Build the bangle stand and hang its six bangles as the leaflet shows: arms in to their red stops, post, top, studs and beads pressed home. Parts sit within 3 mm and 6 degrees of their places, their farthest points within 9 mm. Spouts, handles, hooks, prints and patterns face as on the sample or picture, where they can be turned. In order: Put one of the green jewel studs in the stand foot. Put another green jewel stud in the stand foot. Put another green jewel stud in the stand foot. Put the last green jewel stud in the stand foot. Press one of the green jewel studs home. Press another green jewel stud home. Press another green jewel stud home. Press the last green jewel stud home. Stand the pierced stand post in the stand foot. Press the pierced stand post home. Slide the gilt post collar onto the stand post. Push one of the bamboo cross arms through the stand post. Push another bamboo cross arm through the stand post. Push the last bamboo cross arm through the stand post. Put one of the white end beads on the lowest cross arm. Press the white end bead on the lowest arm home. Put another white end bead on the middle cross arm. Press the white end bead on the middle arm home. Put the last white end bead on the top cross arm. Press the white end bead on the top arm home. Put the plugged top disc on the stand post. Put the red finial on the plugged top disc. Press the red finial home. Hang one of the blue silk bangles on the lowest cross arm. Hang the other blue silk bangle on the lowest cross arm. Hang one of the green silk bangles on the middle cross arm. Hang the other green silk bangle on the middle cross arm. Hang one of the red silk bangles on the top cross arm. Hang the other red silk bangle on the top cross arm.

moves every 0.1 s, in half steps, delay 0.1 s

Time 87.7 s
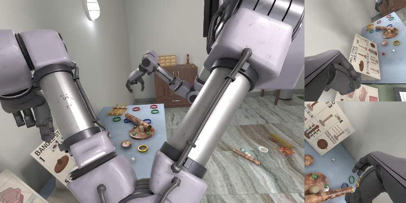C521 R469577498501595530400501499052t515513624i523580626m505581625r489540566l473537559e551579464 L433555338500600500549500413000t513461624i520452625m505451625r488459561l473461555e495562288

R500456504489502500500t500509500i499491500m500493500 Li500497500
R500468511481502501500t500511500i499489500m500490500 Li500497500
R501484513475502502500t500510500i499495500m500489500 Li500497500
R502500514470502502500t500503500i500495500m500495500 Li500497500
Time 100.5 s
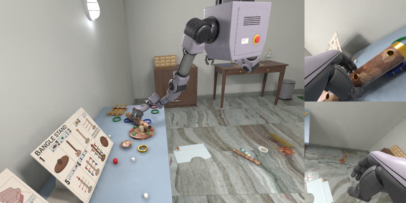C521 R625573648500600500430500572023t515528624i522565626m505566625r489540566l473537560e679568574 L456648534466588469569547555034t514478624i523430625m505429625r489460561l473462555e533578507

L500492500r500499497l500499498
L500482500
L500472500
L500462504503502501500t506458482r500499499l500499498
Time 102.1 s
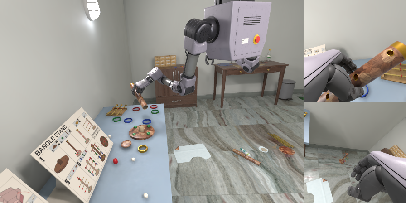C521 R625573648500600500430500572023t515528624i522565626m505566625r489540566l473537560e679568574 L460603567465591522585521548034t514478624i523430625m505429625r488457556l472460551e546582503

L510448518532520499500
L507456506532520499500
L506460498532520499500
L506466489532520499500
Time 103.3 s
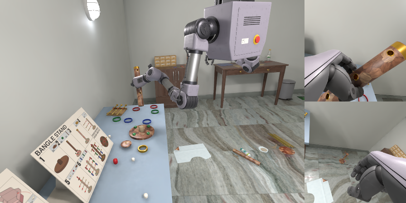C521 R625573648500600500430500572023t515528624i522565626m505566625r489540566l473537560e679568574 L465585554492550586599496512034t514478624i523430625m505429625r488457556l472460551e534581443

L502512443522512500500
L502510458517508499500
L501508462514508498500
L502508469510508498500
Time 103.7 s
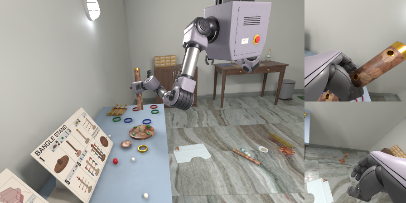C521 R625572648500600500430500572023t515528624i522565626m505566625r489540566l473537560e679568574 L467586542500536593600495502034t514478624i523430625m505429625r488457556l472460551e522565422

L501508482
hold
hold
hold
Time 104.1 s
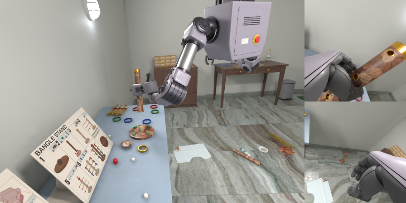C521 R625573648500600500430500572023t515528624i522565626m505566625r489540566l473537560e679568574 L467588539503533594600494499034t514478624i523430625m505429625r488457556l472460551e518560419

hold
hold
L492498506499498498500
L483498511496496495500
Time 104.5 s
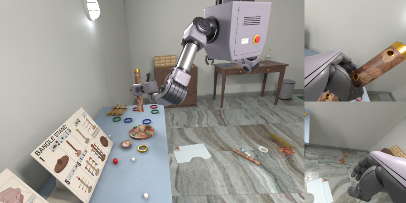C521 R625573648500600500430500572023t515528624i522565626m505566625r489540566l473537560e679568574 L467588539502534594600494499034t514478624i523430625m505429625r488457556l472460551e519561420

L485498526492498491500
L493500540487502486500
L513502551486510482500
L531504558490518482500
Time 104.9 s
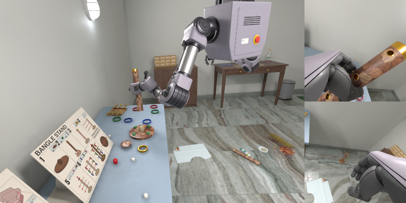C521 R625573648500600500430500572023t515528624i522565626m505566625r489540566l473537560e679568574 L464588545506539592599486500034t514478624i523430625m505429625r488457556l472460551e523570430

L544504564496524484500t507458482i498523493m500523490
L552502567501528487500
L554500566504528490500
L554502566507528491500
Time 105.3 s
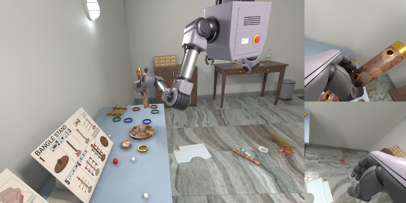C521 R625573648500600500430500572023t515528624i522565626m505566625r489540566l473537560e679568574 L475588559527539588595475483034t516478624i523430625m505429625r488457556l472460551e528579444

L557504567510528493500
L557504567514528496500
L556504565516526497500
L554504566519524499500
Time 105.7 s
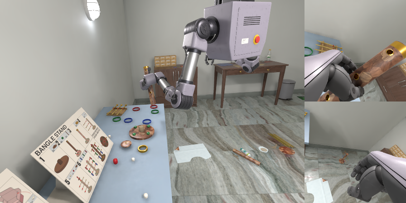C521 R625573648500600500430500572023t515528624i522565626m505566625r489540566l473537560e679568574 L488589574546529584588473461034t516478624i523430625m505429625r488457556l472460551e534585458

L551504563520522500500
L550506561520522502500
L550506561522520501500
L549506560525518502500
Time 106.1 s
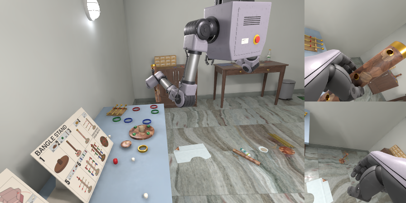C521 R625573648500600500430500572023t515528624i522565626m505566625r489540566l473537560e679568574 L500589588560517578580481443034t516478624i523430625m505429625r488457556l472460551e539587470

L547506554525516502500
L540508548523512503500
L528506536517508504500
L518506523512506502500
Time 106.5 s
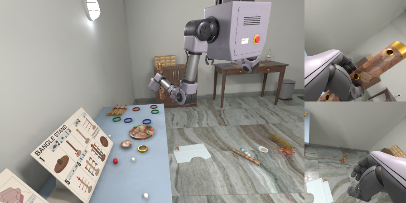C521 R625573648500600500430500572023t515528624i522565626m505566625r489540566l473537560e679568574 L510589599568505573574494432034t516478624i523430625m505429625r488457556l472460551e541587479

L508504509
hold
hold
Lt504458482
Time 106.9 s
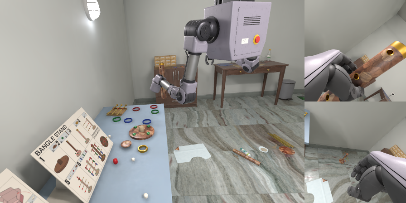C521 R625573648500600500430500572023t515528624i522565626m505566625r489540566l473537560e679568574 L512589601569502572572497431034t516478624i523430625m505429625r488457556l472460551e541587480

hold
hold
L497502499
hold
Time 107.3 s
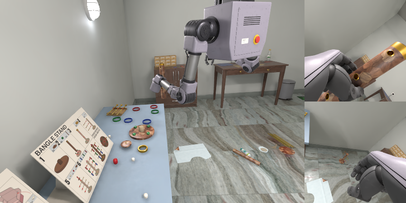C521 R625573648500600500430500572023t515528624i522565626m505566625r489540566l473537560e679568574 L512589601569502572572497431034t515478624i523430625m505429625r488457556l472460551e541587480

hold
hold
hold
B498502507
B493507519
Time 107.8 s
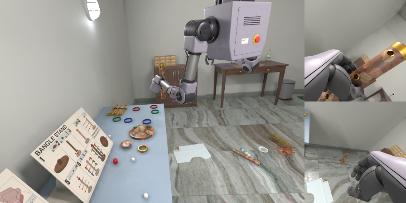C521 R624572648500600500430500571023t515528624i522565626m505566625r489540566l473537560e678568574 L511589600569502573573497431034t515478624i523430625m505429625r488457556l472460551e541587479

B487512534
B482517548
B478521559
B475523567
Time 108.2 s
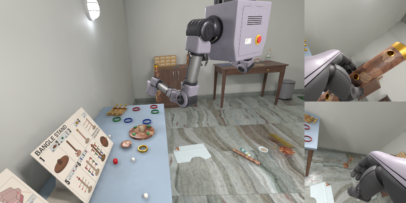C521 R601572639500600500421500561023t515528624i522565626m505566625r489540566l473537560e664568573 L495589577558502581581497442034t515478624i523430625m505429625r488457556l472460551e541587461

B473524572
B472525573
B473525572
B474523568
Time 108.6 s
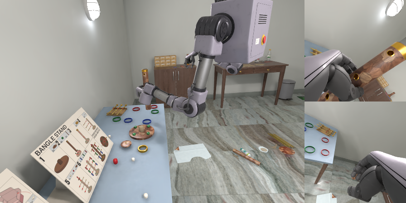C521 R566573618501600500410500543023t515528624i522565626m505566625r489540566l473537560e642568568 L476589535540503592592497461034t515478624i523430625m505429625r488457556l472460551e546587432

B478520560
B482516549
B487512537
B492508521
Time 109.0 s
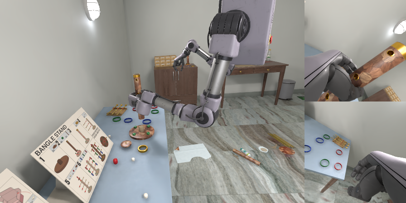C521 R545573599501600500404501529023t515528624i522565626m505566625r489540566l473537560e628568562 L469589503525503597597497475034t515478624i523430625m505429625r488457556l472460551e553587412

B497503508
hold
hold
hold
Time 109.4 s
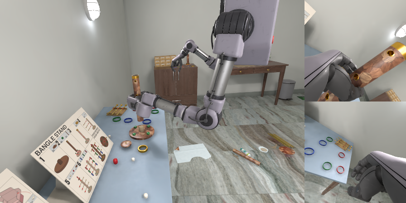C521 R543572598500600500404500527023t515528624i522565626m505566625r489540566l473537560e627568561 L469589501524502597597497476034t515478624i523430625m505429625r488457556l472460551e554587411

hold
L500506500
L500514500
L500524500
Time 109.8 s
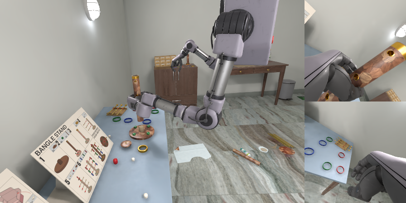C521 R543573598500600500404500527023t515528624i522565626m505566625r489540566l473537560e627568561 L469591501524502597597497476034t515478624i523430625m505429625r488457556l472460551e554587411

L499532498501500502500
L499538498503500501500
L499536498
L500528500
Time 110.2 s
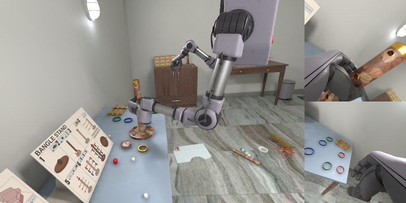C521 R543573598500600500404500527023t515528624i522565626m505566625r489540566l473537560e627568561 L468598501524501597597497476034t515478624i523430625m505429625r488457556l472460551e552586410

L500518500
hold
hold
hold
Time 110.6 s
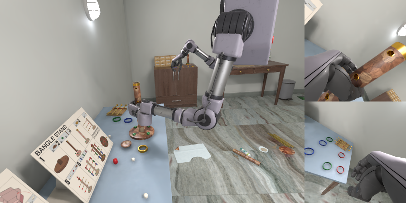C521 R543573598500600500404500527023t515528624i522565626m505566625r489540566l473537560e627568561 L469601501524501597597497476034t515478624i523430625m505429625r488457556l472460551e552586410

L500500500501500502500
hold
hold
L500502500
L501504502500498500500
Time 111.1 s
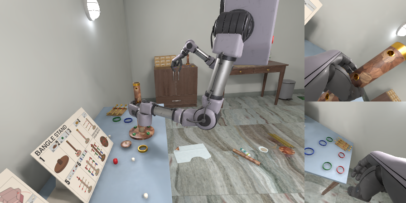C521 R543573598500600500404500527023t515528624i522565626m505566625r489540566l473537560e627568561 L469601501524501597597498476034t515478624i523430625m505429625r488457556l472460551e552586409

L501506502
L501508502
L498508501
L498510501
